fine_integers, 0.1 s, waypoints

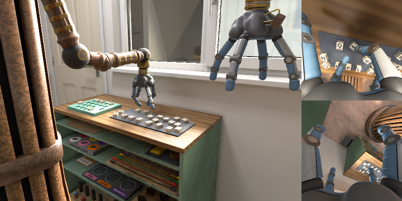R 416 -418 319, 0 0 -100, 0 100 0, 195, tips 0 -110 179, 109 0 179, 0 109 179, -109 0 179. L 606 248 75, -1 1 -100, 92 -39 -1, 31, tips 0 25 179, 143 0 160, 0 -25 178, -146 0 157. Base. Camera -180 -648 419, 66 70 -26, 73 -69 -1
41615,-41782,31916,-13,-31388,-19,19540,0,-10958,17893,10938,2,17899,-1,10939,17899,-10939,2,17899,60621,24794,7453,-26120,-17313,21,3060,0,2487,17940,14338,1,15996,10,-2533,17849,-14574,2,15748,0,0,0

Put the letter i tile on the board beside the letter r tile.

41592,-41759,31926,-15,-31404,-11,19540,0,-10956,17894,10935,2,17900,0,10935,17900,-10935,2,17900,61235,24082,5879,-26003,-17669,71,3043,0,2483,17943,14667,1,15673,9,-2511,17945,-14581,2,15740,31,-5,0
